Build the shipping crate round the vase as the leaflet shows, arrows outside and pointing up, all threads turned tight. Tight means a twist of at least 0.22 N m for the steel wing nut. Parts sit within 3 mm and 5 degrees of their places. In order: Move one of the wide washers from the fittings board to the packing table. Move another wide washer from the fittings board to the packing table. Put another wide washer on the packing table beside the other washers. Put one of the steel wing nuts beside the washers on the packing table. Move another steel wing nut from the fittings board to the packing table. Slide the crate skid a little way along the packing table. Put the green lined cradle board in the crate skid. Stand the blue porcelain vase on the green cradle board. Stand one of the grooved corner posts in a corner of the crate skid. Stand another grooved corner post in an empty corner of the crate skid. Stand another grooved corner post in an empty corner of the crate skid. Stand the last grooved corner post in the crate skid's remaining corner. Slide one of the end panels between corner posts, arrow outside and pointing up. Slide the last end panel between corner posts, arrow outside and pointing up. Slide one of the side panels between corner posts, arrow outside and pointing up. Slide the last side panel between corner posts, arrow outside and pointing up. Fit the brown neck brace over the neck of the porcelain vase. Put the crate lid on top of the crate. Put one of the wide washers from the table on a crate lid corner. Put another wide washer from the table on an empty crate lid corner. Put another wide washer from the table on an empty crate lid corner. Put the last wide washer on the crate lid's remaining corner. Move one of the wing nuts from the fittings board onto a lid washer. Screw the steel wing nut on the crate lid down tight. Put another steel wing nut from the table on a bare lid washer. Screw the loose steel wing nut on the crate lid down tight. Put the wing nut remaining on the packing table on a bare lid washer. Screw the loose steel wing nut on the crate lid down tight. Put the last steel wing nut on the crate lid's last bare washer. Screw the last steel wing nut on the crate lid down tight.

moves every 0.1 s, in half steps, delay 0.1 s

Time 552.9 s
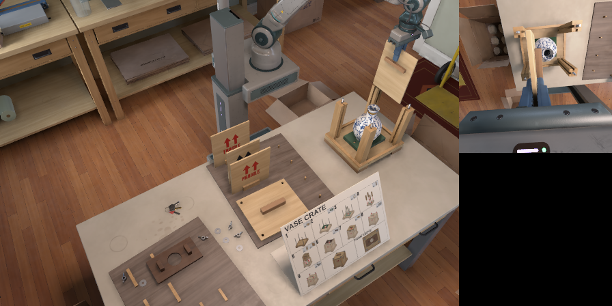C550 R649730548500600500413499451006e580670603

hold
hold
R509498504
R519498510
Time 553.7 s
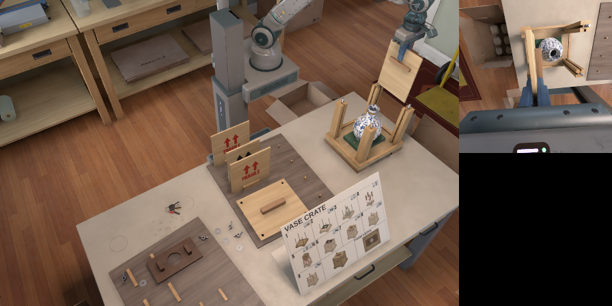C550 R656731551500600500413500451006e584673603

R512528507
R503528503
R500522502500498500500
R500512500
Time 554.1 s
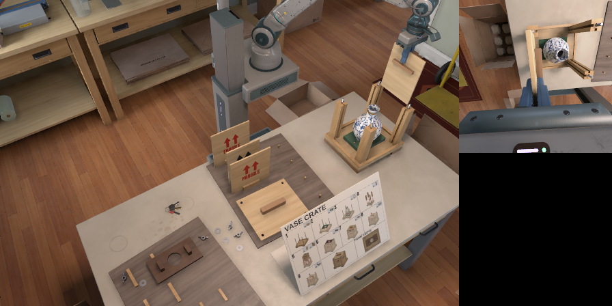C550 R660737553500600500413500451006e587674603

R500504500
R500500500
hold
hold
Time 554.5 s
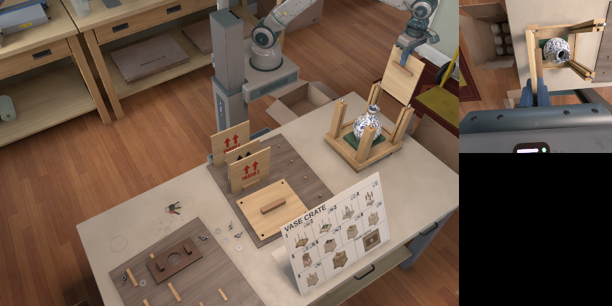C550 R660738553500600500413500450006e587675603

R500500500
R500502500
R500506500
R498510500
R498510500
R500508500
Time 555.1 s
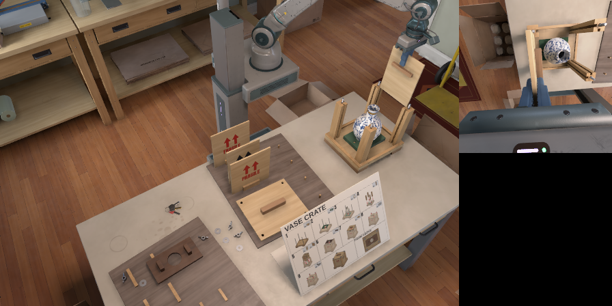C550 R660740553500600500413500450006e587675603

hold
hold
hold
R498510500
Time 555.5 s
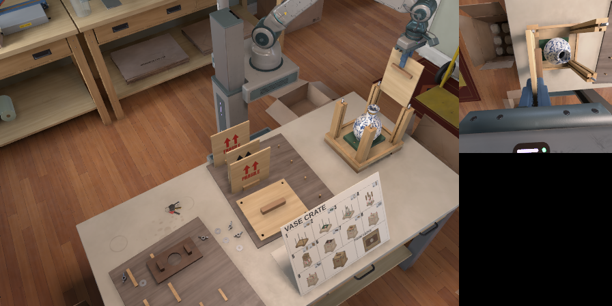C550 R660741553500600500413500450006e587675603

R498524500
R498548500502500500500
R500568498
R500582498
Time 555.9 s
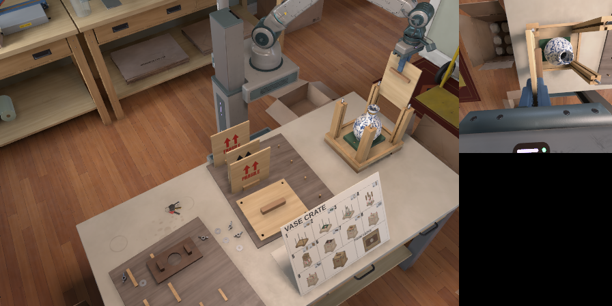C550 R660751553500600501413500450006e588676602

R500586498e509514487
R498592500
R498598500
R500598500
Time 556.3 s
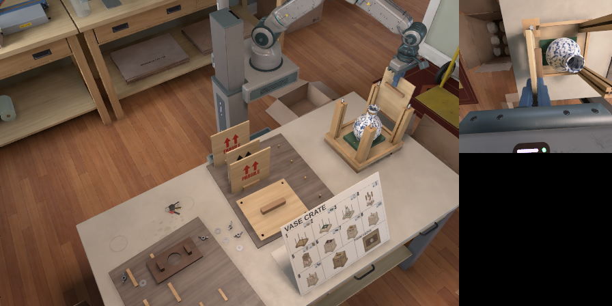C550 R660767553500600501413501450006e590679600

R500596502
R500584500
R500570500
R500544500
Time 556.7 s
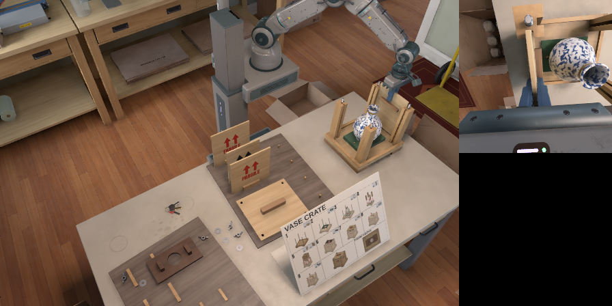C550 R660788553500600501413500450006e596686597

R498520500
R498504500
hold
hold
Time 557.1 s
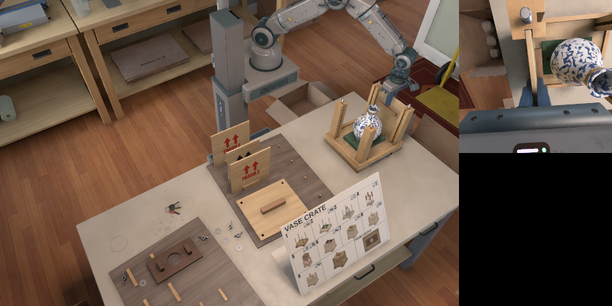C550 R659791553500600501413501450006e597687597

hold
R500500502
R500502502
R500504502
R500506502500500500520
hold
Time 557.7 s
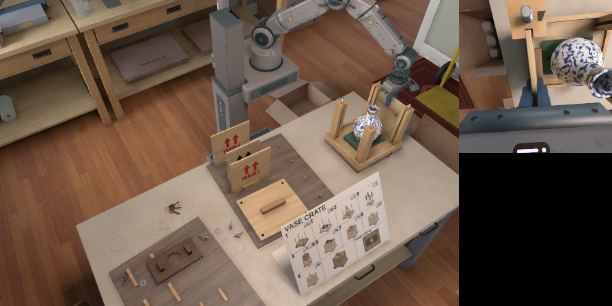C550 R660792553500600501413500450006e597687597

hold
hold
R500498500
R500488500
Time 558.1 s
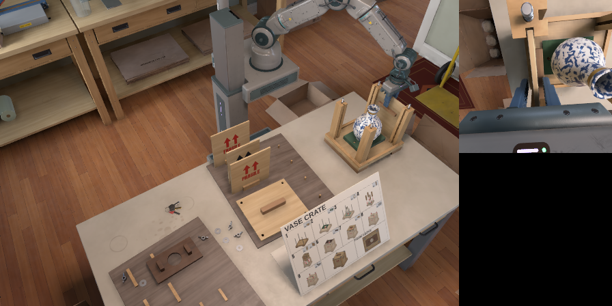C550 R660792554500600501413500450026e598688597

R500472500
R498446500
R498424500
R491416496500496500500
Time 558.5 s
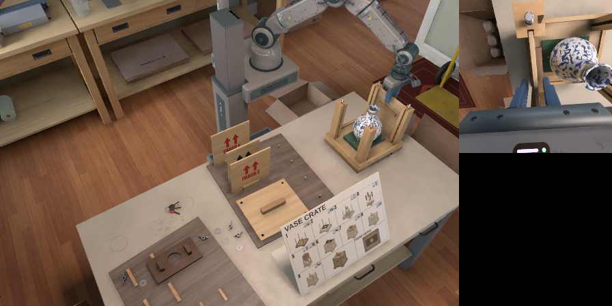C550 R660785554500600501413500450026e596685598

R479420491502494500500
R454438483502488500500
R433456473500482500508
R416472468500476502500
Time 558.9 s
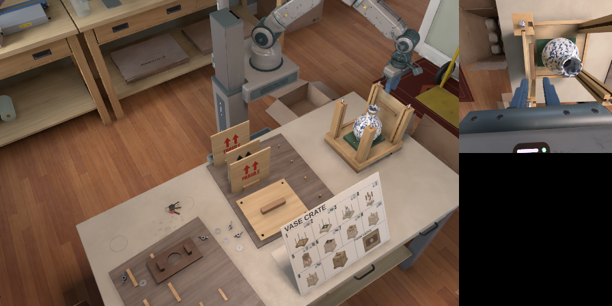C550 R651769550501600501418501443034e586675599

R404482464500474502500
R395492460500472502500
R393494459500470500500
R393496459500470500500
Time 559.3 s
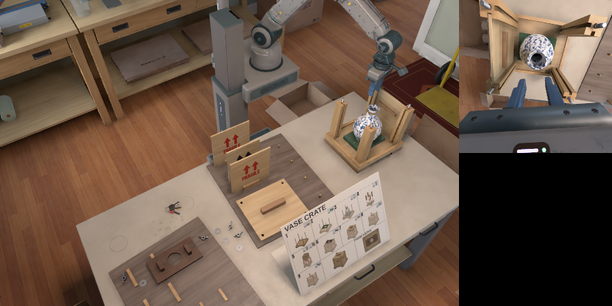C550 R633766543500600501429501429034e576670598

R395496460500470502500
R393498461500472502500
R395498460500472502500
R393496459500470500500e448484488
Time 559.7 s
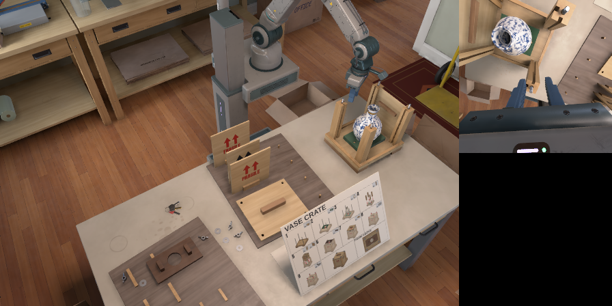C550 R610766535500600501446501416034e565665597

R393496459500470500500e448486488
R393496459500470502500
R395496460500470502500
R395496460500470502500
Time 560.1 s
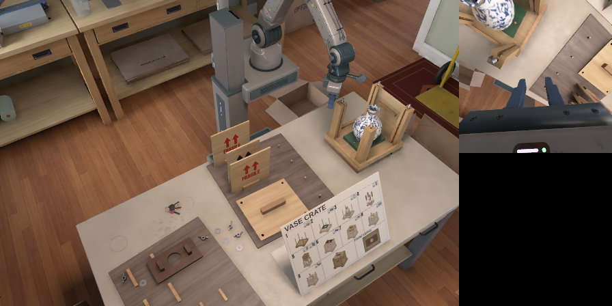C550 R588765527500600501466501406034e554662595

R395496458500470500500
R395496458500472500500
R395496460498472500500
R395496460499470502500
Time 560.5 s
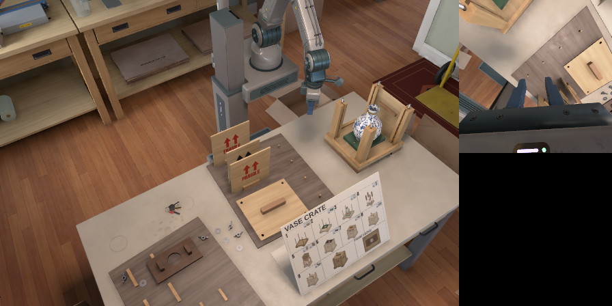C550 R565764518500600501487501401034e547661592

R395496460500470502500
R395498458500470500500
R393498459500470500500
R391496459500470500500e455512470
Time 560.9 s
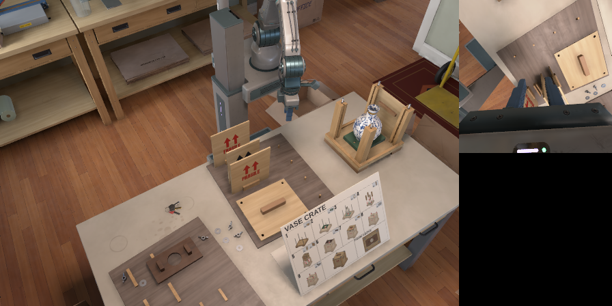C550 R540763509500600501511501401034e538663587

R391496459500470502500
R393498459500470502500
R400502461500470500500
R408508463500474500500
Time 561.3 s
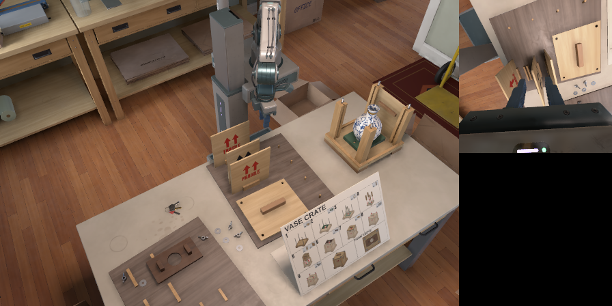C550 R520763501500600501530501405034e530665581

R416518468500476500500
R433534473498482500500
R452548481498486500500
R475546490
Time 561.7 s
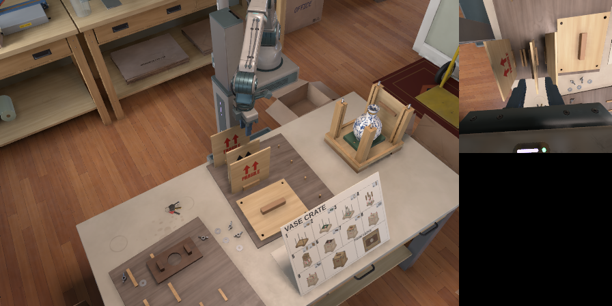C550 R504768495500600500545500411034e522671574

R489536497
R498518500
hold
R500500500
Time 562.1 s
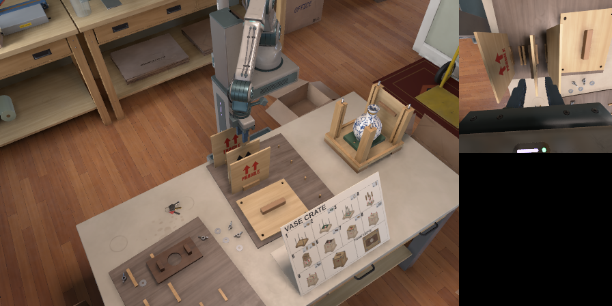C550 R501774495500600500547500412034e520674570

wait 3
R500512500
R498528499
R496550499502500500500
R496566499
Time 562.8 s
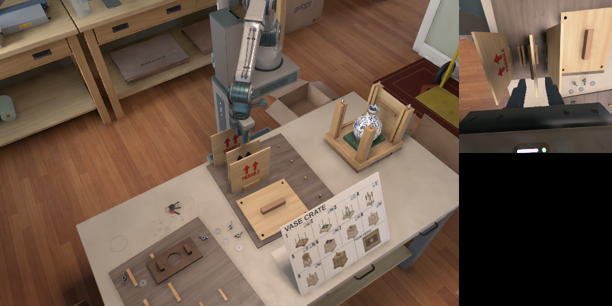C550 R501777494500600500547500412034e520675569

R498570500501500498500
R500564500
R498556500
R500550500
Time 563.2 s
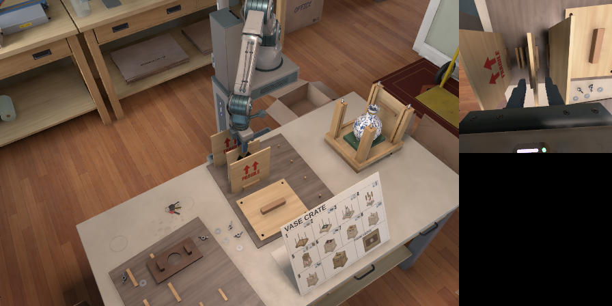C550 R501792494501600501546501411034e518682562

R500536502
R500524500
R500510500
hold
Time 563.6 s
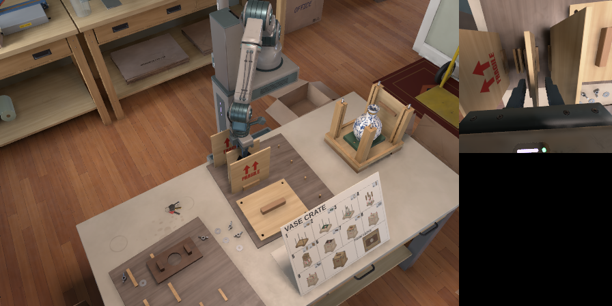C550 R501800495501600501546501411034e517685560

hold
R500500502500500500466
R500500500
hold
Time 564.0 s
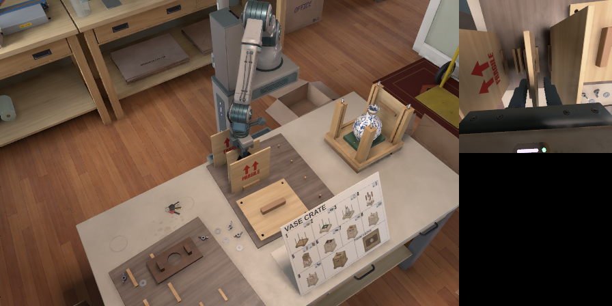C550 R501800495501600501546501411005e517684560

hold
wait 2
R500486500
R500470500
R500446500
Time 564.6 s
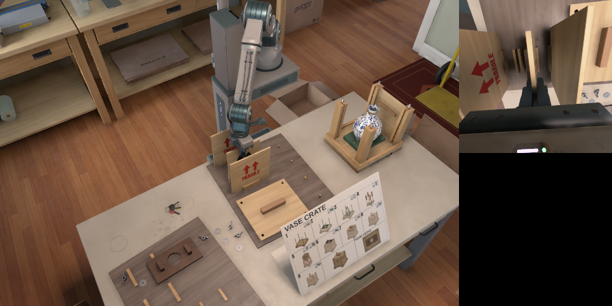C550 R501799494501600501546501411006e517684560

R500424502
R500404500
R500392500
R500388502
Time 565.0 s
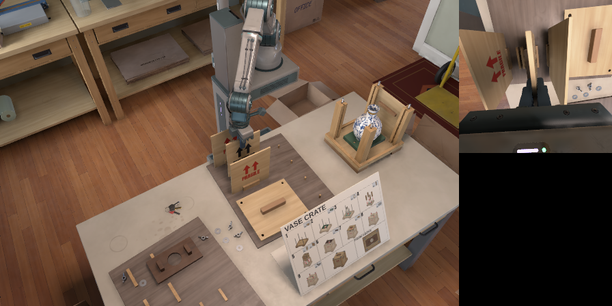C550 R501784494501600501547500411006e519678566

R500388502
R502388501
R502388500
R504394501500502500500
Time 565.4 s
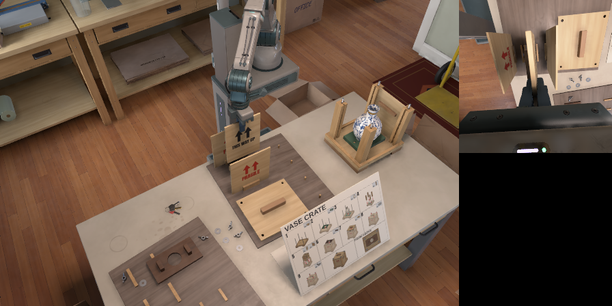C550 R501760495501600501547501412006e521671575

R509402502500504500500
R522414507500510500500
R537426509500514500500
R555444515500522500500
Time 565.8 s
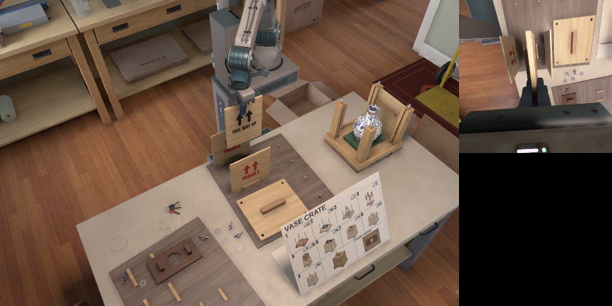C550 R504738495501600501542501409006e524666581

R568458518500528500500
R582476523500534500500
R593488526498540500500
R602496530498544500500
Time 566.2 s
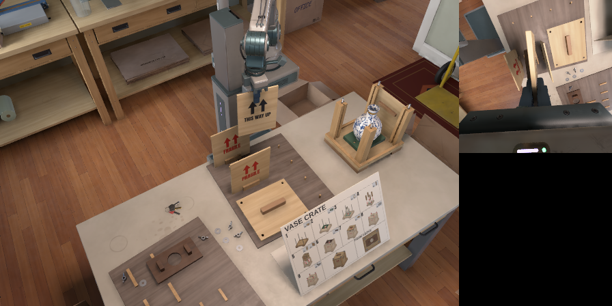C550 R517730498501600501525501403006e529663585

R607498531500544500500
R608500528500544500500
R608500528500546500500e524492523
R607500531500546498500
